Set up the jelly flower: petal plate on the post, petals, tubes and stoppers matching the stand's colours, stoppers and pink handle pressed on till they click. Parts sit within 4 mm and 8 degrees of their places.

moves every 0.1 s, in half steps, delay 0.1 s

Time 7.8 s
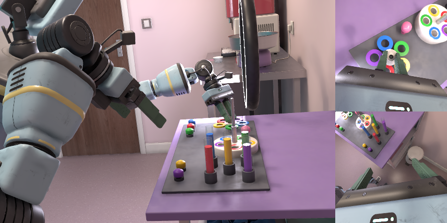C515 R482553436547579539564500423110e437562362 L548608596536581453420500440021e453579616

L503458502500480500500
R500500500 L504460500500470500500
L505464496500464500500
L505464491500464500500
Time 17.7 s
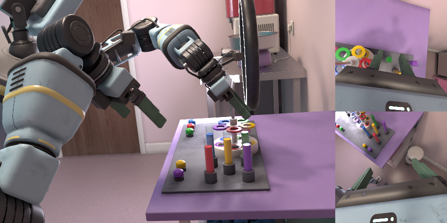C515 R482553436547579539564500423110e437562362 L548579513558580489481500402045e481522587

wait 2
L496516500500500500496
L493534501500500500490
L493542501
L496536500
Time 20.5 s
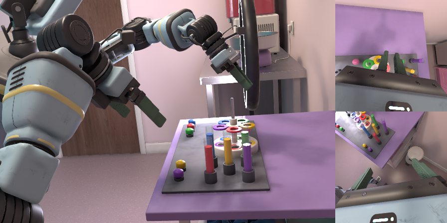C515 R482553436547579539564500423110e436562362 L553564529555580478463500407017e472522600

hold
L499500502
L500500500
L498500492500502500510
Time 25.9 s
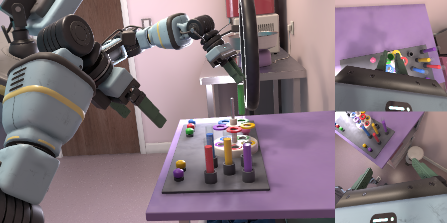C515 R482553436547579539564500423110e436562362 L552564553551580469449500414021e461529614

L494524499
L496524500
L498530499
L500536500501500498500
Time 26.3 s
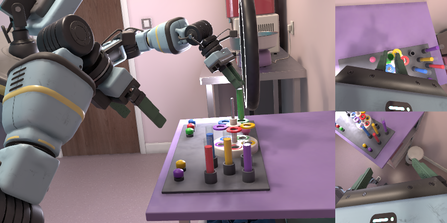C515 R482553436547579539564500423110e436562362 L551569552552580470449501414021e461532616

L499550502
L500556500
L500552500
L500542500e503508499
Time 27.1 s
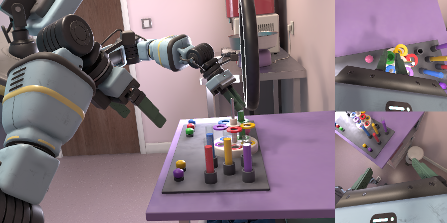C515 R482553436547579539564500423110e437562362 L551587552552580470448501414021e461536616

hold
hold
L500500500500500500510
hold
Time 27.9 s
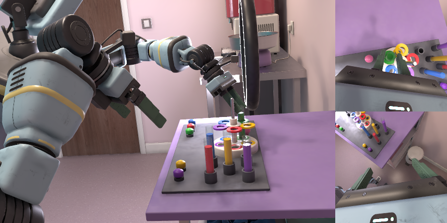C515 R482553436547579539564500423110e437562362 L551587552552580470448501414031e461536616

hold
L500478500
L500452500
L500424500
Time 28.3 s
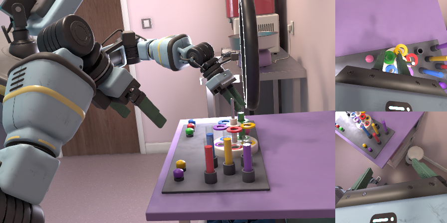C515 R482553436547579539564500423110e437562362 L551582552552580470448502414031e461535616

L496408495502498501506
L486406481
L473420462499496502507e502462488
L457450442499496502500e503464486
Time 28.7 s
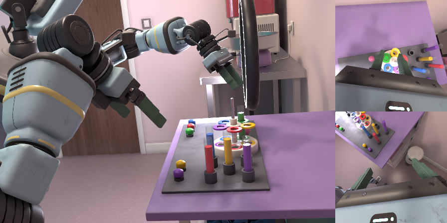C515 R482553436547579539564500423110e436562362 L547563548552580471450501413042e461528615

L445484426501496503504
L441516421501496503500
L443532422501496503500
L445546426501496503500
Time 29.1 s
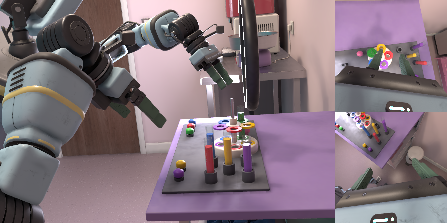C515 R482553436547579539564500423110e437562362 L535564532552581474453501412046e464525611

L450552430499496502500e525490473
L454554440499496502500
L462548449499498502500
L476540466499498502500
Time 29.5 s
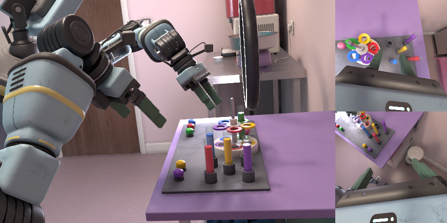C515 R482553436547579539564500423110e437562362 L525576519552582475455501411046e469523605

L487530481
L493516492
hold
hold
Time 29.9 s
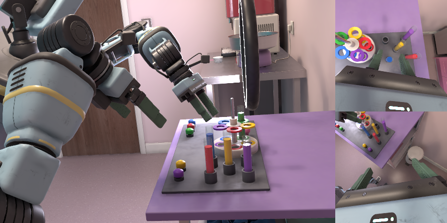C515 R482553436547579539564500423110e437562362 L523580516551582475456500410046e471524603

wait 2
L496516503500500500495
L492534502500500500489
L493542501
L496538500e506512497
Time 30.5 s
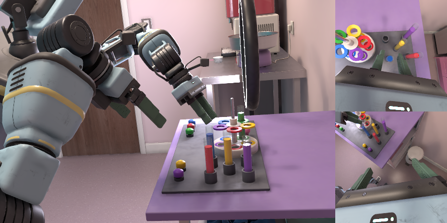C515 R482553436547579539564500423110e437562362 L522584516551582475456500410035e472527603

L496530500e505506496
L497520501
L499512502
L500504500500500500497
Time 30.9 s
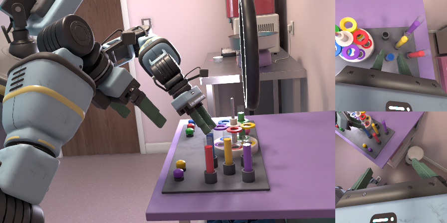C515 R482553436547579539564500423110e437562362 L521590516551582475456500410035e473529603

L501500498502500501497
hold
L500498500500500500485
hold
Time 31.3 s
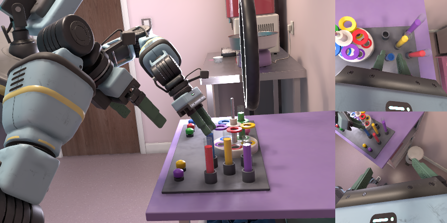C515 R482553436547579539564500423110e437562362 L521590516551582475456500410025e473528603

hold
L500500500
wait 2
L500478500
L502454501500498500500
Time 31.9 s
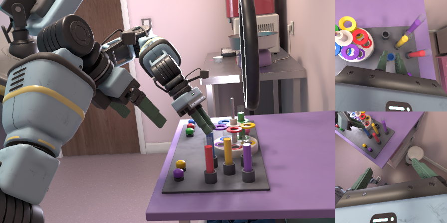C515 R482553436547579539564500423110e437562362 L521590516551582475456500410021e473528603

L504430509500494500500
L508418523500492500500e477470512
L518420545500490500500e468476524
L527432563500490500500e465488531
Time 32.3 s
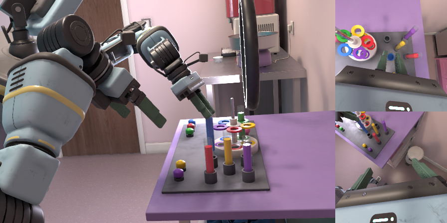C515 R482553436547579539564500423110e436562362 L523574520552582477460500408021e468522606

L535446577500488500500e465508538
L538456583500488500500e471524536
L538468588500490500500
L537478590500490500500
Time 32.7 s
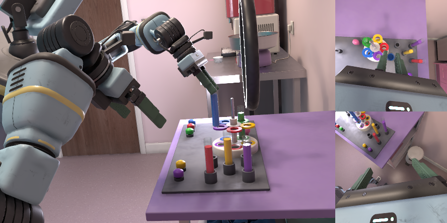C515 R482553436547579539564500423110e437562362 L530563537554582482468500405021e461526614

L536492582500490500500
L530504569500490500500
L520516546
L510522524500496500500
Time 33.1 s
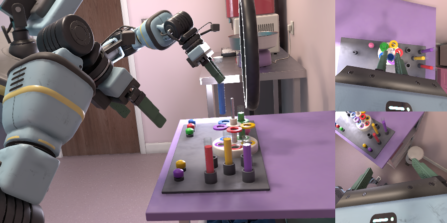C515 R482553436547579539564500423110e437562362 L537562553555582485474500403021e456530618

L505516507
L502504501
hold
hold
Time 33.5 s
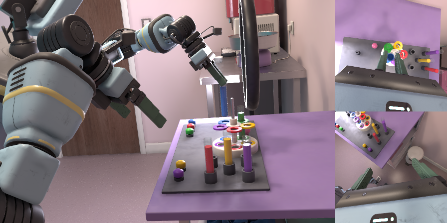C515 R482553436547579539564500423110e437562362 L538564555555582486476500403021e456531619

hold
L498510499503500499500
L499522497504500497500
L499532497e499504502
L500536500e499506502
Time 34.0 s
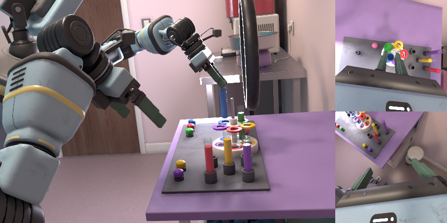C515 R482553436547579539564500423110e437562362 L538568555556582487476501403021e456532619

L499548502e498510503
L499562502
L499558502
L499554502
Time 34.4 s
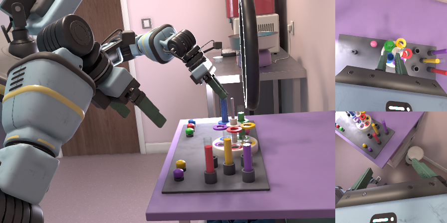C515 R482553436547579539564500423110e436562362 L538579555556582487475501403021e456535620

L500542500
L500534500
L500520500502500501500
hold
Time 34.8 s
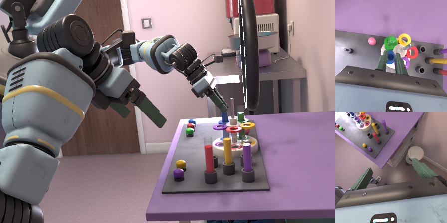C515 R482553436547579539564500423110e436562362 L538588555556582487475501403021e456537620

hold
hold
L499500502500500500510
hold
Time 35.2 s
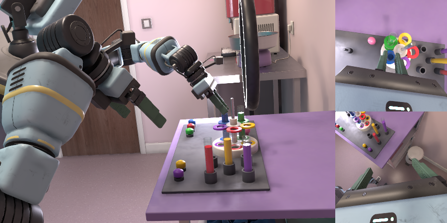C515 R482553436547579539564500423110e436562362 L538588555556582487475501403023e456537620

L500500500
hold
hold
hold
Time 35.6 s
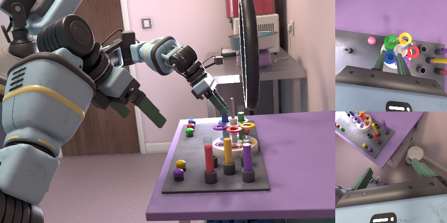C515 R482553436547579539564500423110e436562362 L538588555556582487475502403031e456537620

hold
L500476500
L498452495500500500504
L488438473500504500500
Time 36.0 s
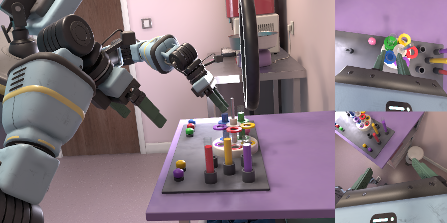C515 R482553436547579539564500423110e436562362 L538583554556582487475502403035e456536620

L478440446500510500505e513470485
L474458419498512499500e527466472
L477482402498512499505e540470461
L480494392498514499500e549470450
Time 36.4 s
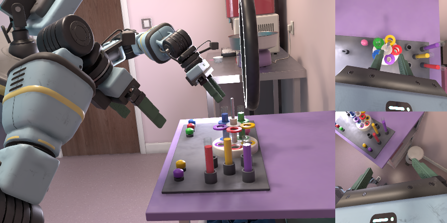C515 R482553436547579539564500423110e436562362 L533573538555582482468501405045e462530614

L483504392498512499500
L487510392498512499500
L493514395498514499500
L501518404498512499500e547486432
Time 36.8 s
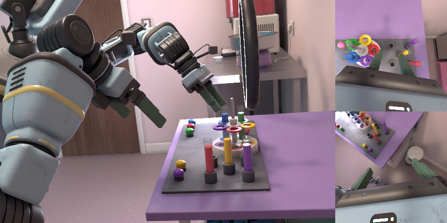C515 R482553436547579539564500423110e436562362 L530575515553581476458501409045e474526601

L511520419498510499500
L517518445498508499500
L518516471
L514508492500502500500
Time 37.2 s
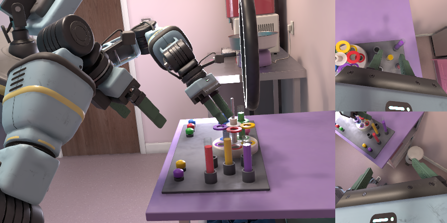C515 R482553436547579539564500423110e436562362 L533579502552581473454500411045e480525590

L505502498500502500500
hold
hold
hold
L496516500500500500496
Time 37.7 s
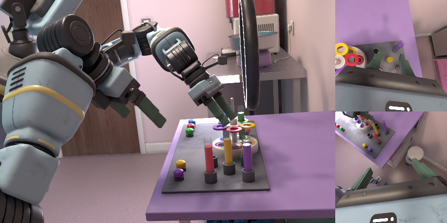C515 R482553436547579539564500423110e436562362 L534580502552581472453500412045e481525590

L491532500500500500491
L491540500
L496538500500500500497
L498532499
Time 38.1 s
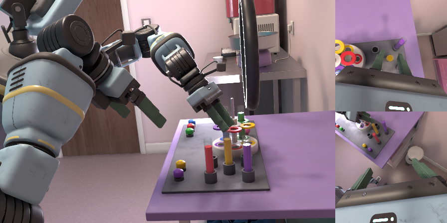C515 R482553436547579539564500423110e436562362 L532586502552581472453500412033e482529590

L498520499
L498510499
L500504500
hold
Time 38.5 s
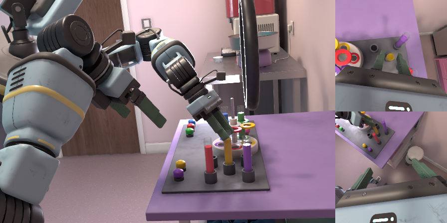C515 R482553436547579539564500423110e436562362 L532590502552581472453500412033e482531590

L500500500500500500484
hold
hold
hold
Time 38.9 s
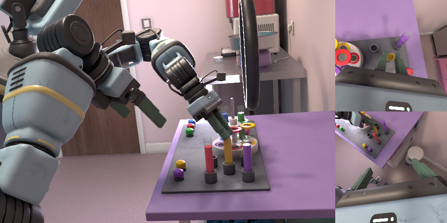C515 R482553436547579539564500423110e436562362 L532590502552581472453500412021e482531590

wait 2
L500478500e496482500
L501454503
L507432513500502500500
L517424530
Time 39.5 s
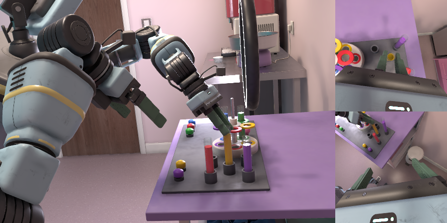C515 R482553436547579539564500423110e436562362 L532584502552581472452500412021e480527591

L528426552500504500500
L535440568500504500500e467488543
L542450576498504499500e468494541
L545458580500504500500
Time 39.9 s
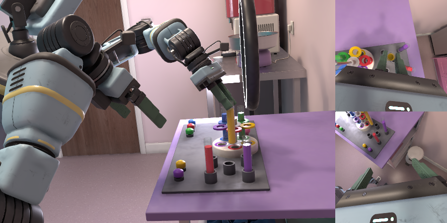C515 R482553436547579539564500423110e436562362 L539569514551581471450500413021e474524600

L546464581500504500500
L546474581
L542486576501502498500
L536498566501502498500
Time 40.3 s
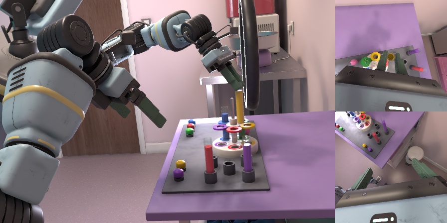C515 R482553436547579539564500423110e436562362 L549562532550581469448500414021e469527606

L523510545500502500500
L514516524
L505512507
hold
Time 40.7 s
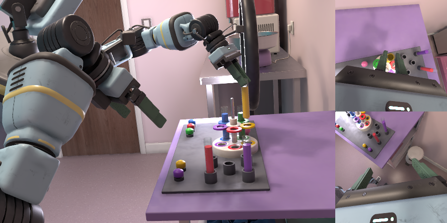C515 R482553436547579539564500423110e436562362 L553564540550581469447500415021e468529608

hold
L500500500
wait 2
L499512497
L499524497e500500500
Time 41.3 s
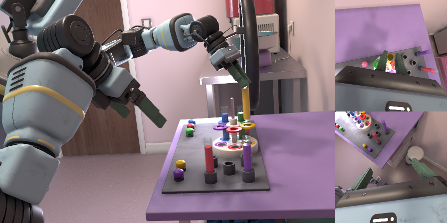C515 R482553436547579539564500423110e436562362 L553565540550581469447500415021e468530608

L500530500
L500532500
L500548500
L500562500
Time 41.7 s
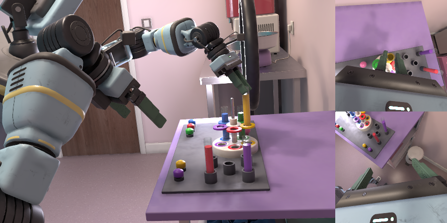C515 R482553436547579539564500423110e437562362 L553572540550581469447500415021e468532609

L500560500
L500550500
L498542499
L498534499
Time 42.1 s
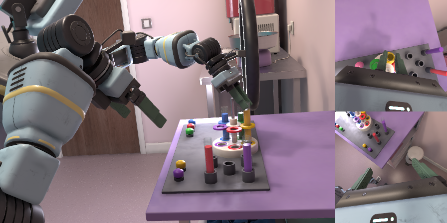C515 R482553436547579539564500423110e437562362 L553584540550581469447500415021e469536609

L500518500
hold
hold
L499500502
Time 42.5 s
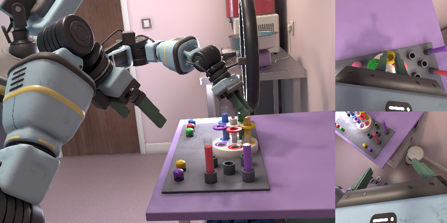C515 R482553436547579539564500423110e437562362 L553588540550581469447500415021e469537609

L500500500500500500510
L500500500
hold
hold
hold
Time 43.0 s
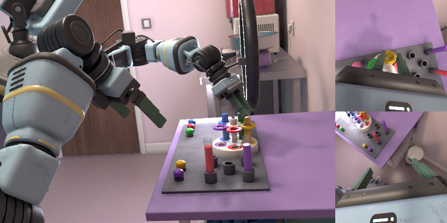C515 R482553436547579539564500423110e437562362 L553588540550581469447500415031e469537609

hold
hold
hold
hold
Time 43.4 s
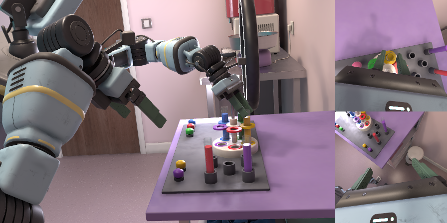C515 R482553436547579539564500423110e437562362 L553588540550581469447500415031e469537609

hold
hold
hold
hold
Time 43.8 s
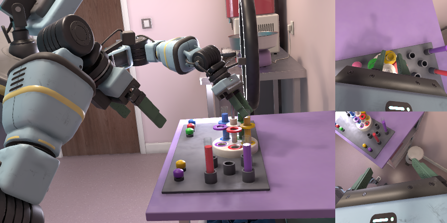C515 R482553436547579539564500423110e437562362 L553588540550581469447500415031e469537609

L500478500
L500454496500500500504e501478494
L497438473500502500500e505466487
L489440446500502500505
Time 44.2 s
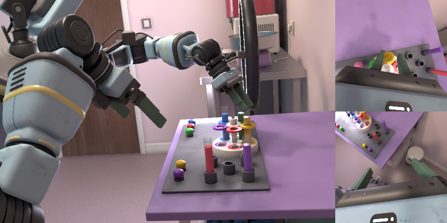C515 R482553436547579539564500423110e436562362 L553579538550581468447500415035e469533608

L486456419500502500500
L483482403502504501505
L484494394
L483502396500502500500e537480438
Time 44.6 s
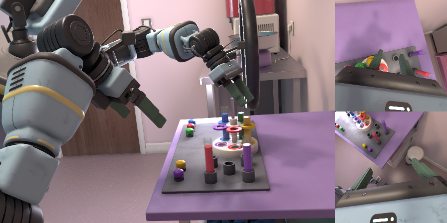C515 R482553436547579539564500423110e436562362 L549573518549581468445500417045e477528598

L483508396500504500500e534480434
L483512399
L484516406500502500500
L488518420498502499500
